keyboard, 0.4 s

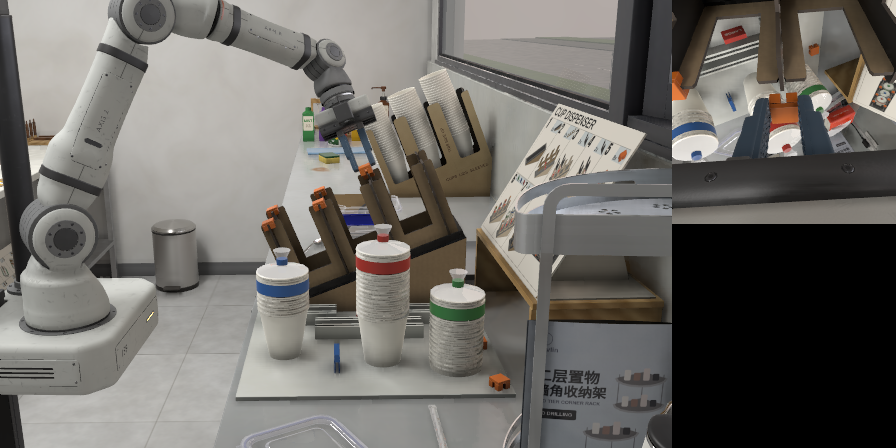R 49 265 1419, 34 84 -42, 93 -36 2, 23. Camera 573, 0 26 96, 100 1 0

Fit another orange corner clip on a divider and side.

> a2 w4 x23
